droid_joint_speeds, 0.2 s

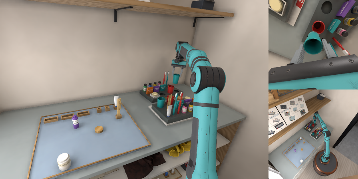R joints 30 22 66 0 92 15, 765 -409 190, 0 0 -100, 71 71 0, 51. Camera -88 405 557, 81 -41 -42, -43 -90 5

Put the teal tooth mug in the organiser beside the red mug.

[0.08, 0.10, 0.14, 0.00, -0.24, -0.08, 0.57]
